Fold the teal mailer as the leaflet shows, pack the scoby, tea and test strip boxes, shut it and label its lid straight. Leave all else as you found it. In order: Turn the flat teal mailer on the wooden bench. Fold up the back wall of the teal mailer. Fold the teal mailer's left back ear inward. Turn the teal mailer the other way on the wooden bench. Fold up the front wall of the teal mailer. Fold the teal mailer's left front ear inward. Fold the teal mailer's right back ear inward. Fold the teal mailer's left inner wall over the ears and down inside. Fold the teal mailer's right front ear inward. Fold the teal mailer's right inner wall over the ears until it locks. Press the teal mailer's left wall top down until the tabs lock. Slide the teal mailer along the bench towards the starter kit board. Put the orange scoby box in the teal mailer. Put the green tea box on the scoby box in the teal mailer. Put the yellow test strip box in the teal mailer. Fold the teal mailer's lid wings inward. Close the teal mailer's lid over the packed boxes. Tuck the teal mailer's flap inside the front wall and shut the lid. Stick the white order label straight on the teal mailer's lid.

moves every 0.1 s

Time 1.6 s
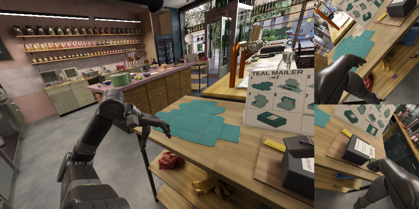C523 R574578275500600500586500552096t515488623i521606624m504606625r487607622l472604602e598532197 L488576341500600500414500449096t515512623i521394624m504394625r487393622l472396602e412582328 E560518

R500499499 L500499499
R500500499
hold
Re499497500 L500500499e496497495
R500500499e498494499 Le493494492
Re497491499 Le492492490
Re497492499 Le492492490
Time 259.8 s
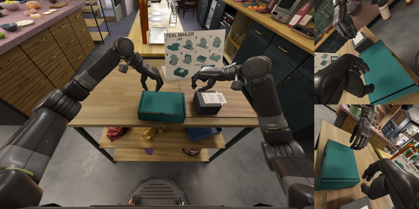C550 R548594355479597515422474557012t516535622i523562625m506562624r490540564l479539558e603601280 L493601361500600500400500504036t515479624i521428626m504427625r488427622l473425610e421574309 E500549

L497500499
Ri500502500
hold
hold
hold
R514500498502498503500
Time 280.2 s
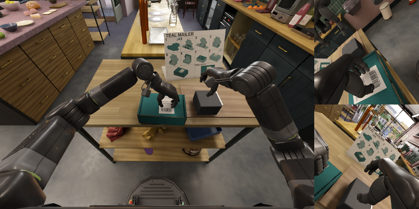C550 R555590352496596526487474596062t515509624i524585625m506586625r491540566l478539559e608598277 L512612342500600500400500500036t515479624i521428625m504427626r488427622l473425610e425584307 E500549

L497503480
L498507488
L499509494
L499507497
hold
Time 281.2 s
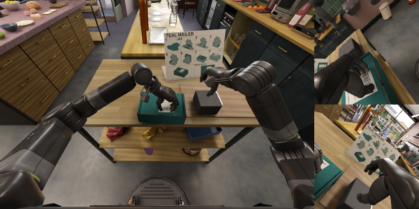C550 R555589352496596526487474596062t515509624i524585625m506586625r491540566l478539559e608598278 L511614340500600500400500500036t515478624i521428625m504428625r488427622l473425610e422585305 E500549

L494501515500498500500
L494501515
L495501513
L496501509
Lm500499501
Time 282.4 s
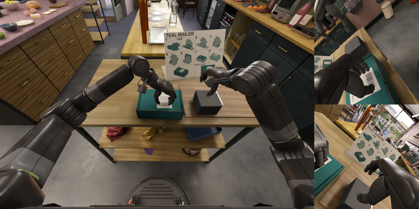C550 R555589352496597526487474596062t515509624i524585625m506586625r491540566l478539559e608598278 L508609347500600500400500498041t515481625i521426625m503424626r488425622l473423610e423582307 E500549

L462465507t500513500i500486500m500487499r500487500l500487499
L450467509t500514500i500485500m500487500r500486500l500487498
L447469510m500491500
L447471510i500496500
L449472510e474482493
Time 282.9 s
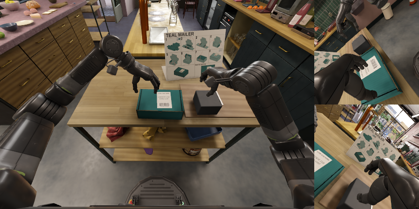C550 R555589352496596526487474596062t515509624i524585625m506586625r491540566l478539559e608598278 L484593351500600500400500498072t515497625i521409626m504409626r487409622l473408608e411575305 E500549

L456476508l500499500
L464480507
L479488504
hold
hold
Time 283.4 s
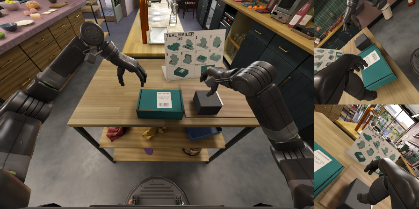C550 R555589352496596526487474596062t515509624i524585625m506586625r491540566l478539559e609598278 L472587354500600500400500498073t515497625i521409626m504409626r487409622l472407608e404570302 E500549

hold
hold
hold
hold
hold
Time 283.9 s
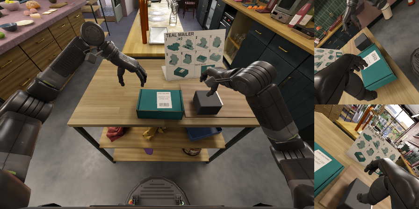C550 R555589352496596526487474596062t515509624i524585625m506586625r491540566l478539559e608598278 L472587354500600500400500498073t515497625i521409626m504409626r487409622l472407608e404570303 E500549

hold
hold
hold
hold
hold
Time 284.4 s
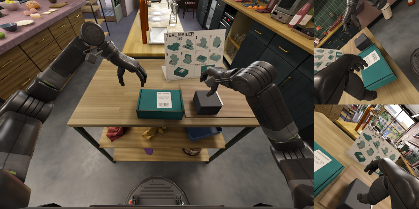C550 R555589352496596526487474596062t515509624i524585625m506586625r491540566l478539559e608598278 L472587354500600500400500498073t515497625i521409626m504409626r487409622l472407608e404570303 E500549

done
